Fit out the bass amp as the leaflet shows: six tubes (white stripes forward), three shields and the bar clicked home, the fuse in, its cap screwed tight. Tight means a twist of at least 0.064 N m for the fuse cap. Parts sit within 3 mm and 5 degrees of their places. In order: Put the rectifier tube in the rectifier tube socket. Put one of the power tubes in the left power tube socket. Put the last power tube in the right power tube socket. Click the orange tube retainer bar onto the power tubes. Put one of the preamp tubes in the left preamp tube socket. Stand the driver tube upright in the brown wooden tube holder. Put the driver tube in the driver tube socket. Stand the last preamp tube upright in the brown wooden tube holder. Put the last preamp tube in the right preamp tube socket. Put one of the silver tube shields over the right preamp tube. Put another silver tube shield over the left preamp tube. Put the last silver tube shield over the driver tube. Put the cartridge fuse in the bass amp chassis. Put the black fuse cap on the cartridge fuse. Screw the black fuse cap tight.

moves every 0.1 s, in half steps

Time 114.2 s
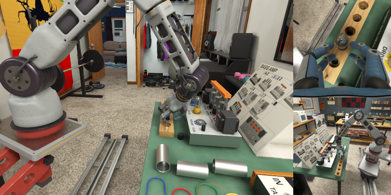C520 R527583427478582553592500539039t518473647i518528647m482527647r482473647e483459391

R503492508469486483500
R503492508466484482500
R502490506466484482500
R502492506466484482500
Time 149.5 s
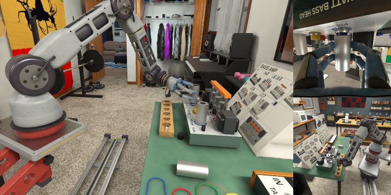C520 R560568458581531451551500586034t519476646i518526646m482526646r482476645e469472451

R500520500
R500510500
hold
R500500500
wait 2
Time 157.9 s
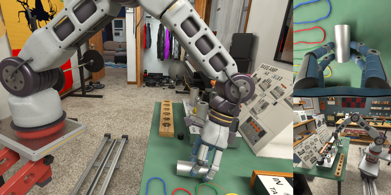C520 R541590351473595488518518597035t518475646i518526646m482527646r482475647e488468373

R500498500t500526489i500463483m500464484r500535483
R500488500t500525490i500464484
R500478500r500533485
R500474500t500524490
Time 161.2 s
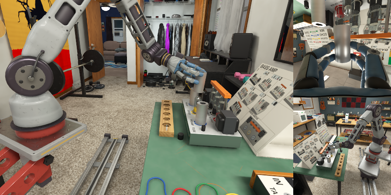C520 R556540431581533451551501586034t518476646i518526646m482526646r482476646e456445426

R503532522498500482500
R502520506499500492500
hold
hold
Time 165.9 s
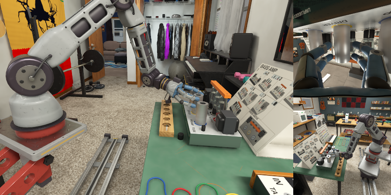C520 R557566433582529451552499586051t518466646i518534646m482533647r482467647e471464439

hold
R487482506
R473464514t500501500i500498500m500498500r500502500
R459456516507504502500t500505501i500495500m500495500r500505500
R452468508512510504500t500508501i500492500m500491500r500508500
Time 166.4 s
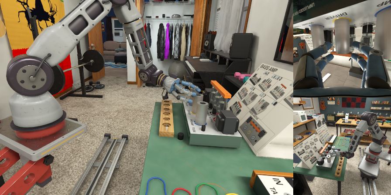C520 R553561435582530451552498585048t518468646i518532647m482532647r482468647e466459438

R447484493521516505500t500510500i500490500m500489500r500510500
R447502476526520508500t500510500i500489500m500489500r500511500
R452510464531524510500t500506500i500495500m500495500r500505500
R457512462532524512500t500505500i500495500m500495500r500505500
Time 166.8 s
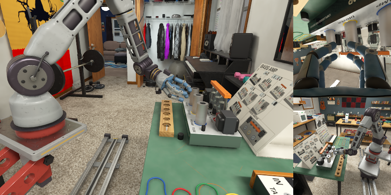C520 R542560431573543447563487577025t518480647i518521647m482520647r482479647e459451435

R463512460531524515500t500503499i500496499m500495499r500504499
R467512459531522515500t500509497i500487496m500486495r500513496
R471512459531522515500t500501500i500498500m500499500r500502500
R472512461531524515500t500503499i500496499m500496499r500504499
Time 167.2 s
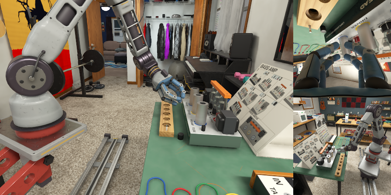C520 R534563423560561448576478562010t518486645i518513645m482511644r482488645e456445427

R474512462529524517500t500497501i500504502m500506502r500495502
R477512464529522517500t500498501
R481512464529522516500
R482514466531522515500
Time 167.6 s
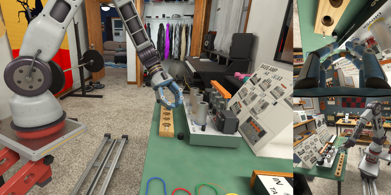C520 R529566416545577454586476544016t518483646i518516646m482516646r482483646e454441418

R483514468531524517500
R483514468529524517500i500501500
R486514471529522517500
R486512473529522517500
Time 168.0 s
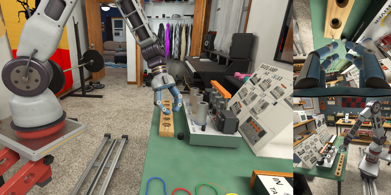C520 R525569410529590466595479525017t518483647i518517646m482517646r482483646e454439410

R489512474529522517500
R490514476529522517500
R490516478529522517500
R491516480529524516500
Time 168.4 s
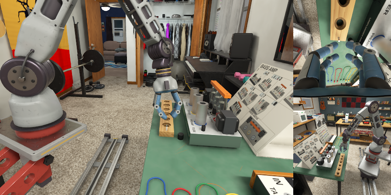C520 R523572405513597482599488507018t518483647i518517646m482517646r482483646e456439403

R492516482529522516500
R492514484526520514500
R496516489519516512500
R498516494513510508500
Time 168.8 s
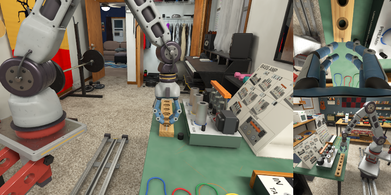C520 R521575402502600498600497491018t518483647i518517646m482517646r482483646e460440397

R499512498
R499504498503502501500
hold
hold
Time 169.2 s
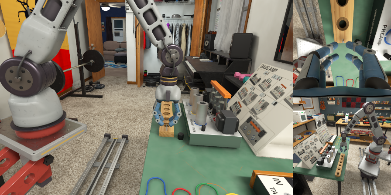C520 R521577402501600501599500489018t518483647i518517646m482517646r482483646e461441396

hold
R504516499
R505532496
R503540497
R499532498
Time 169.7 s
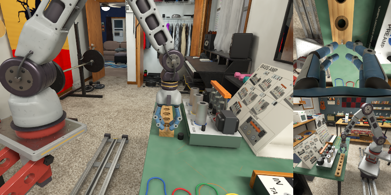C520 R522582402500600501599500489018t518483647i518517646m482517646r482483646e465444396

R500520500
hold
hold
Rt500502500i500499500m500499500r500501500
Rt500505500i500495500m500496500r500505500
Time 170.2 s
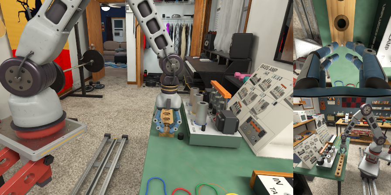C520 R522584402501600501599500489016t518484647i518517646m482516646r482483646e467445396

Rt500505500
Rt500505500i500495500m500496500r500505500
Rt500505500i500495500m500496500r500505500
Rt500505500i500495500m500496500r500505500
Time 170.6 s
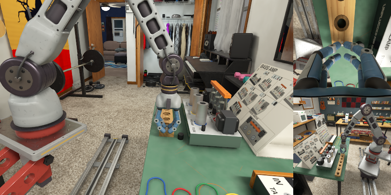C520 R522584402501600501599500489004t518491647i518511647m482511646r482490647e467445396

Rt500505500i500495500m500496500r500505500
Rt500500499i500500499m500496500r500505500
Rt500499499i500500499m500496500r500504500
Rt500502499i500497499m500498500r500501500
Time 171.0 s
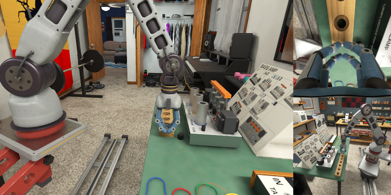C520 R522584402501600501599500489004t518490647i518511647m482508647r482494647e467445396

Rt500506499i500493498m500497498r500504498
hold
hold
R500488500t500504498
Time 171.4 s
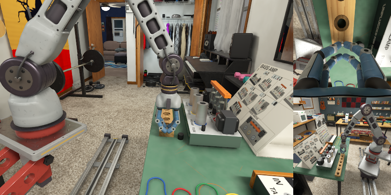C520 R522584402500600501599500489002t518492647i518510647m482508646r482495646e467445396

R500478500
R500472500
R500478500
R500486500
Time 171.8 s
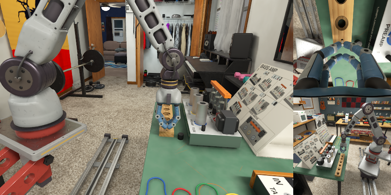C520 R522579402501600501599499489002t518492647i518510647m482508646r482495646e464443396

hold
R500498500
hold
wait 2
R518494492499510498500
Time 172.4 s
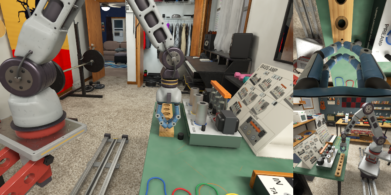C520 R522579401501600501599500489002t518492647i518510647m482508646r482495646e463442396

R541484484499520498500
R559472474501528497500
R565460469501534497500
R569456466501540497500
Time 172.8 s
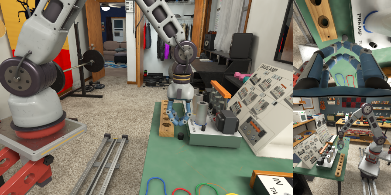C520 R534572396502600501595498468002t518492647i518510647m482508646r482495646e465443393

R569456468499540498500
R569466468500540500500
R567474468500536500500
R555494475501526502500
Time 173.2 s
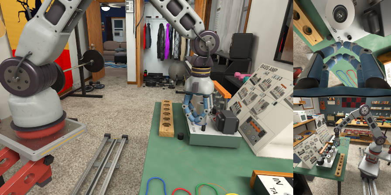C520 R548566390503600501583498444002t518492647i518510647m482508646r482495646e469447390

R535506484500516500500
R515512495500508500500
R506504498
hold
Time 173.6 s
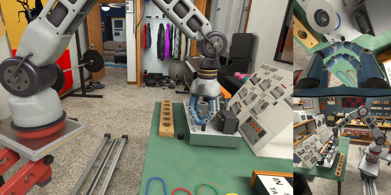C520 R551567388502600501580499440002t518492647i518510647m482508646r482495646e473450389

hold
hold
R502506499499500498500
R506512500
R504516501501500497500
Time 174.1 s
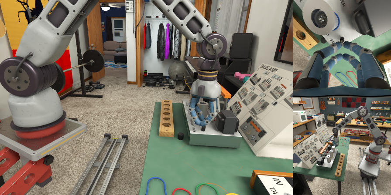C520 R552569388503600501580498440002t518492647i518510647m482508646r482495646e473450389

R502514499
R499508498
R500504500
hold
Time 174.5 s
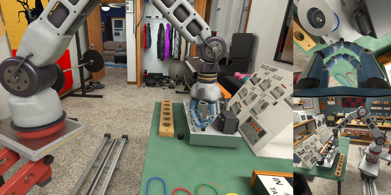C520 R552570388504600501580498440002t518492647i518510647m482508646r482495646e474451389

hold
hold
R500508500
R500516500
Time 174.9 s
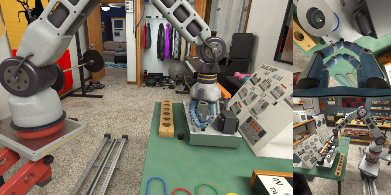C520 R552571388504600501580498440002t518492647i518510647m482508646r482495646e474451389

R500520500
R500518500t500503499i500495498r500502499
Rt500501500i500498500m500499500r500501500
Rt500499500i500501500m500501500r500499500
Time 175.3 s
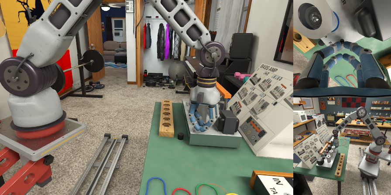C520 R552574388504600502580498440003t518492647i518511647m482508646r482494647e476452389

hold
Rt500499500i500501500m500501500r500499500
Rt500498500i500501500m500501500r500499500
Rt500496500i500503500m500503500r500497500
R500502500t500492500i500507500m500507500r500492500
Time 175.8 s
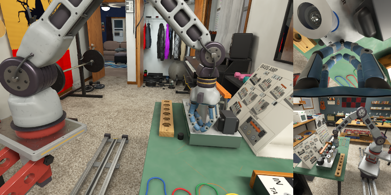C520 R552574388504600501580498440007t518490647i518513647m482510646r482493647e476452389

Rt500492500i500505500m500506500r500492500
Rt500497499i500502499m500503500
Rt500501500i500499499
hold
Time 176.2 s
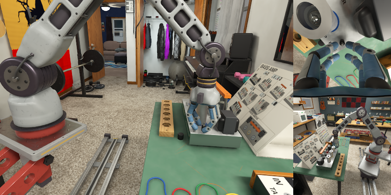C520 R552574388504600501580498440015t518484647i518516646m482515646r482485647e476452389

Ri500499500
hold
Rm500501500
hold
R500490500t500496500i500503500m500504500r500497500
R498472501t500493500i500507500m500507500r500493500
R488462502499496498500t500490500i500510500m500509500r500490500
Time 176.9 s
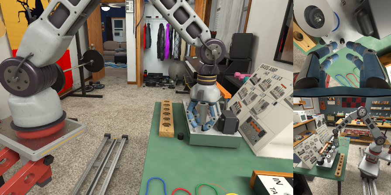C520 R551571388504600501580498440024t518480647i518520646m482520646r482480647e475451389

R472468503501488496500t500490500i500511500m500511500r500489500
R456480507501482496500t500489500i500511500m500511500r500488500
R449494511501480496500t500489500i500511500m500512500r500488500
R447506518501478496500t500489500i500512500m500512500r500488500
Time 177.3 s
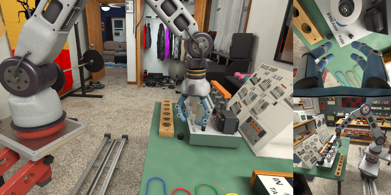C520 R543568390507600502587495450051t518466647i518533647m482533646r482466647e467445389

R447512525501476497500t500489500i500512500m500512500r500489500
R451516530503476501500t500489500i500512500m500512500r500489500
R455520535501476502500t500489500i500512500m500511500r500488500
R459522535501476504500t500489500i500512500m500511500r500488500
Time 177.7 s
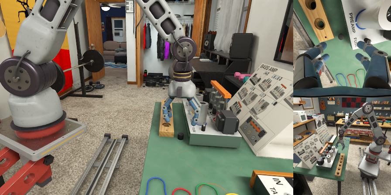C520 R533571396507600504594495466080t518451647i518548647m482548646r482452647e462442391

R463524540501476504500t500491500i500510500m500510500r500490500
R469528540502478506500
R472530541502478506500
R476532542500478506500
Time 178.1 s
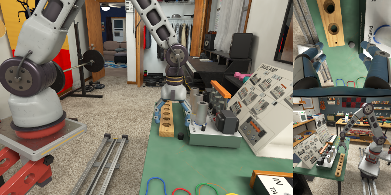C520 R527577404503600506598498481095t518444647i518555647m482555647r482445647e463442395

R480532545500478506500
R484532539501482504500
R488532527501488504500
R493524515501494502500
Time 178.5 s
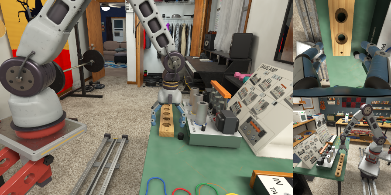C520 R524583412499600506600501493095t518444647i518556647m482556646r482445647e467445399

R498514507
hold
hold
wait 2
R503516503496502501500
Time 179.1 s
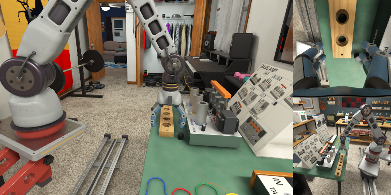C520 R523584412499600506600501493095t518444647i518556647m482556646r482445647e468446400

R506532506492504503500
R506540504492502503500
R501532497
R499520490497500499500
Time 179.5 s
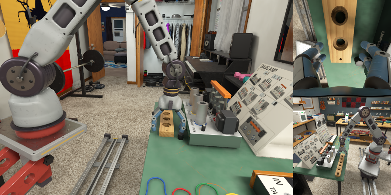C520 R524591412498600502600502492095t518444647i518556647m482556646r482445647e473450402

R497508484
R494500477
R494500470
R493500467
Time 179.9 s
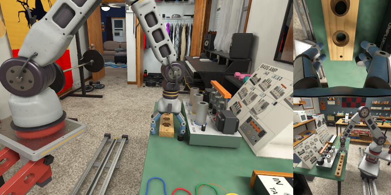C520 R523592408498600501600502491095t518444647i518556647m482556646r482445647e473450400

R493502467
R493500467
R493500468
R491500469
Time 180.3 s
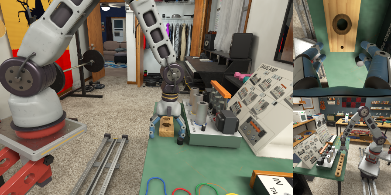C520 R522592401498600501600502491095t518444647i518556647m482556646r482445647e473450396

R493502473
R497500484
R499496498t500504500i500499500m500498500r500501500
R501490504t500507500i500495500m500494500r500504500
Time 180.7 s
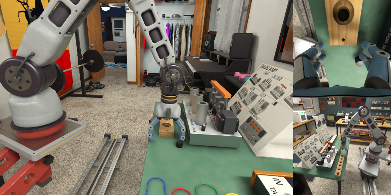C520 R521592398498600501600502491094t518445647i518555647m482555646r482445647e472449394

R501482504t500510500i500492500m500491500r500508500
R503468501500502500500t500509500i500490500m500490500r500510500
R501458497501506502500i500489500m500489500r500511500
R504464482501516502500t500504500i500489500m500489500r500511500
